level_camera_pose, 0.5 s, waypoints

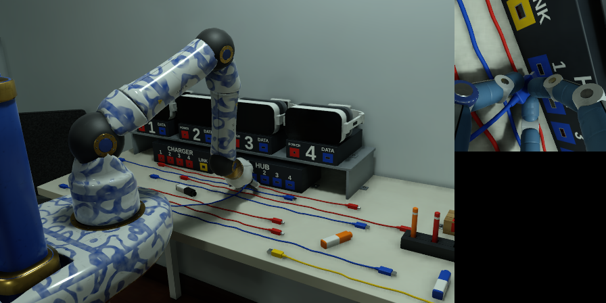R 31 578 1388, 28 53 80, 90 -43 -3, 10, tips 0 -15 146, 5 3 143, -15 9 146. Base. Camera 612, -2 33 94, 100 6 0
R508644597528553580590457497010t500500500i500500500m500500500 B500500500

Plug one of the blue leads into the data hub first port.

R509644600525555580591458501000t500506498m506492496
